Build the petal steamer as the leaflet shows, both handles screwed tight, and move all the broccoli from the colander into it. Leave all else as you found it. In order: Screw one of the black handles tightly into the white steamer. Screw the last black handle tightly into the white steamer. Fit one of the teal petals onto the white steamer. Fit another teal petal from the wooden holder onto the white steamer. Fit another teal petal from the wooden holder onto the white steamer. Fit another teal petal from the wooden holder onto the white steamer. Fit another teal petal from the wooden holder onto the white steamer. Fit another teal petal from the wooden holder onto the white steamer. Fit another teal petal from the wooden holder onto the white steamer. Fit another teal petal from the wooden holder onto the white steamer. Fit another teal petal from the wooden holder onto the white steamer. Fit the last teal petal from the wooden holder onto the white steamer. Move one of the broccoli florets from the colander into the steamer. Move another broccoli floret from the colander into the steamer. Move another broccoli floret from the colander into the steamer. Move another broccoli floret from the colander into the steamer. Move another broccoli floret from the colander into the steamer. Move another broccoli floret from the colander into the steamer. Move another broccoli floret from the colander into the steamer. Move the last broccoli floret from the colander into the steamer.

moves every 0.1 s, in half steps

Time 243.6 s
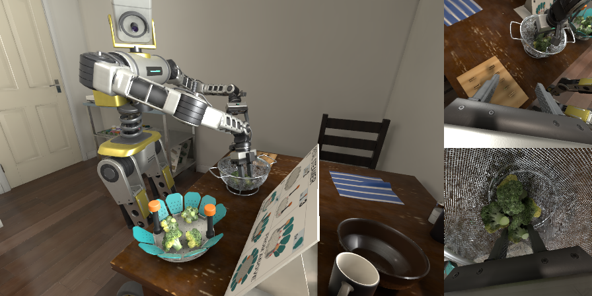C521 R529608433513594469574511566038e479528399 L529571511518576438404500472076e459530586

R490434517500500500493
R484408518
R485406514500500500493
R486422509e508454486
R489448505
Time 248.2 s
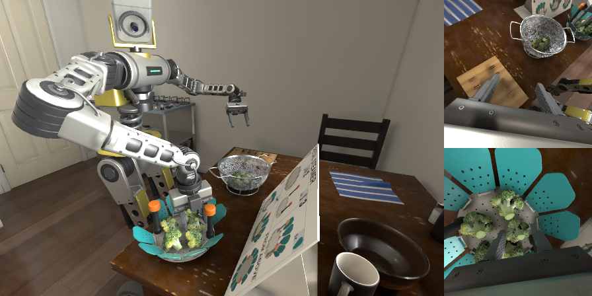C521 R483610372508600503591492541051e426517340 L529571511518576438404500472076e459530586

R500444500
R500410500
R504392505500502500500
R516408526502520501500
R531438550506542502500
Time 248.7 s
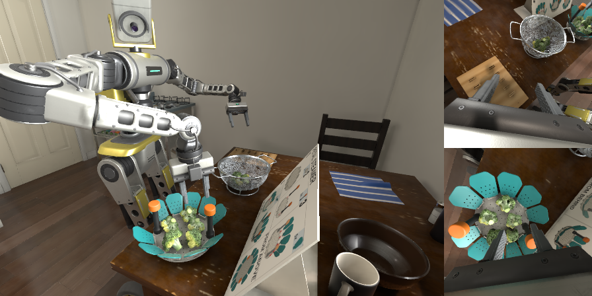C521 R485587376508600503594491531051e421510338 L528571511518576438404500472076e459530586

R542470568506556502500e562504513
R548492577506564502500e577508519
R550502581507566500500e580516526
R549504578509568501500e578518532
R548502577509568501500
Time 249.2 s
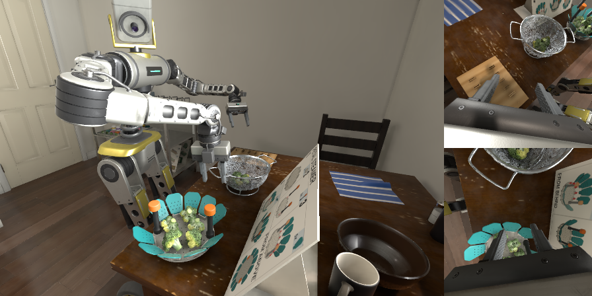C521 R498585396509599505596492472051e440513344 L529571511518576438404500472076e459530586

R549500578507566500500
R549502578507566500500
R548502577507568500500
R548500577507568500500
R548500577509566501500
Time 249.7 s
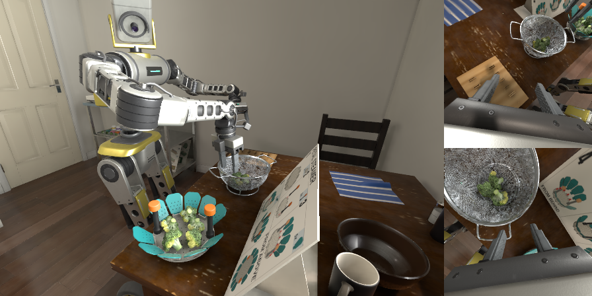C521 R510585415511599505566496425051e459519358 L529571511518576438404500472076e459530586

R551500577509566501500e557514564
R549500575507566500500e553508566
R547500574507566500500
R547498571507564500500
R537500557504552501500
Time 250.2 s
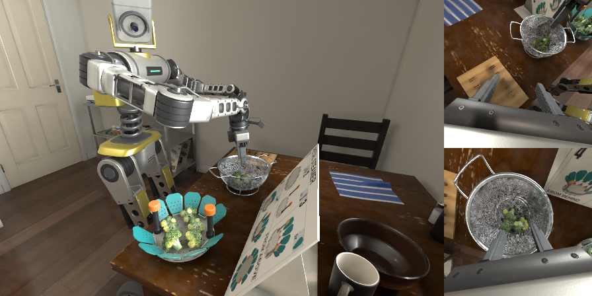C521 R525585437513599504506503400051e473523376 L529571511518576438404500472076e459530586

R527500542503536500500
R515500521503520500500
hold
hold
hold
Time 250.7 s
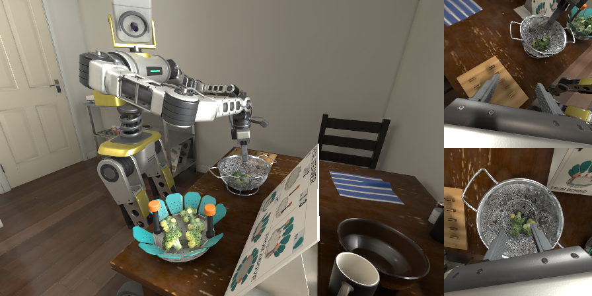C521 R527585441513599504493504400051e476524382 L529571511518576438404500472076e459530586

R499526504498490499515
R500556510497480500500
R502580514497476500500
R503588512497478500500
R504580508497486500500
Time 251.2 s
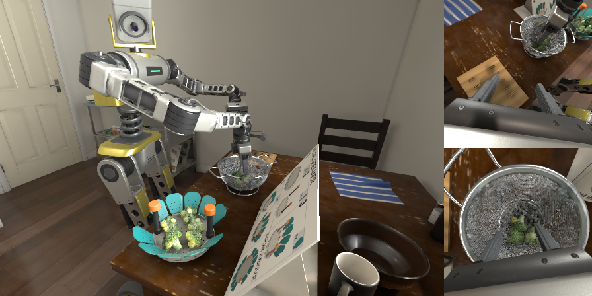C521 R528603443512599503510502400066e475531388 L529571511518576438404500472076e459530586

R508566503e498524526
R506554502e497518520
R506544502501500498500e497518518
R503526500
R500510500
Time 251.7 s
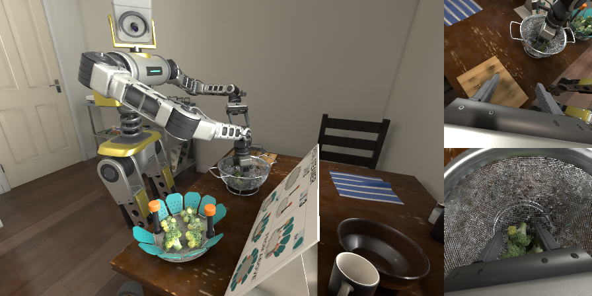C521 R529614444512599503511502401066e474536393 L529571511518576438404500472076e459530586

hold
hold
R500498500500500500493
hold
R502500501500500500493
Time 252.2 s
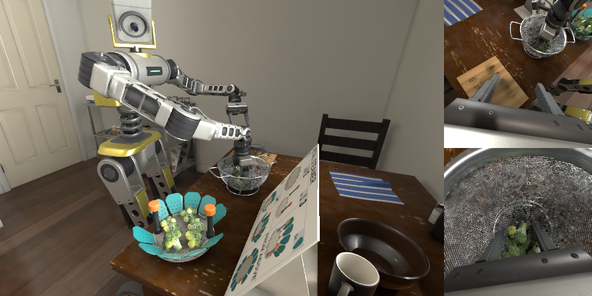C521 R529614444512599503511502401052e474536393 L529571511518576438404500472076e459530586

R502500501
R500500500500500500493
hold
R500500500500500500493
R500500500
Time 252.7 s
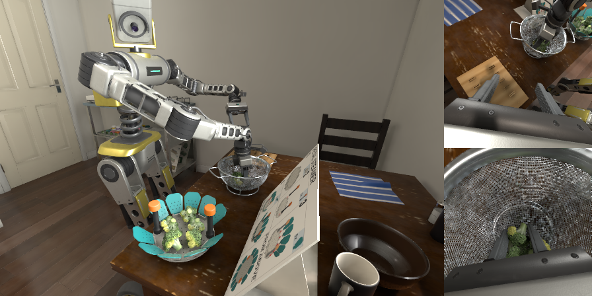C521 R529614444512599503511502401039e474536393 L529571511518576438404500472076e459530586

R500500500500500500493
hold
R500496500
R496470499
R492438497500500500493
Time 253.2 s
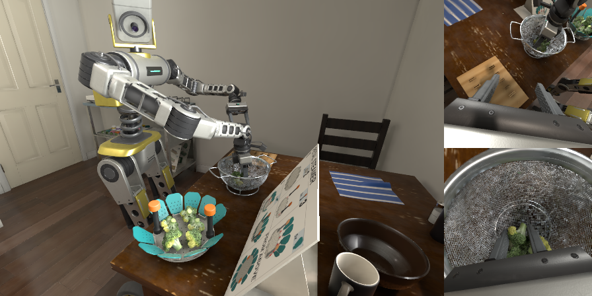C521 R528609444513599503511502401037e474535392 L529571511518576438404500472076e459530586

R490408490500500500504
R485392487e506446455
R485402484
R488426486
R493460492
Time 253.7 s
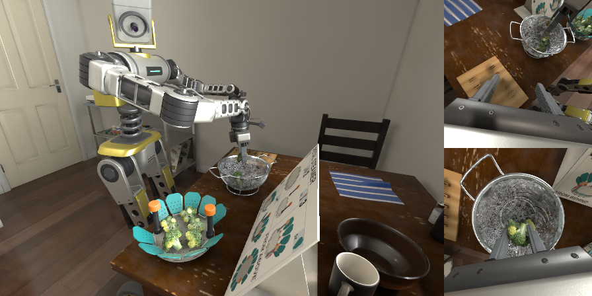C521 R525586440513599504511502401037e475524382 L529571511518576438404500472076e459530586

hold
hold
hold
R485496477499498502500
R469490450
R452484420499496504500
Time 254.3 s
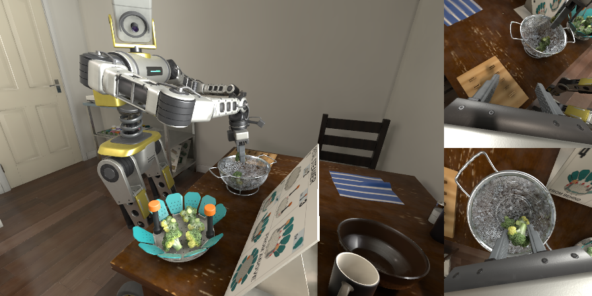C521 R522585435512599503512501401037e473523376 L529571511518576438404500472076e459530586

R438482402500494507500
R432484393498494506500e430476406
R430488392498494506500
R431494390497494508500
R430498389497494508500
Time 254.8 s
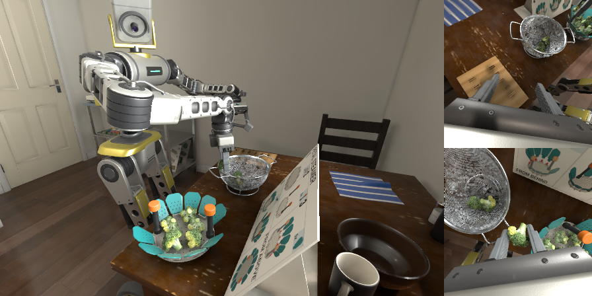C521 R504581407507600502517501401037e453518353 L529571511518576438404500472076e459530586

R430500389498492506500
R430502389498492506500
R431508390498494506500
R435510396498494506500
R447508417498496506500
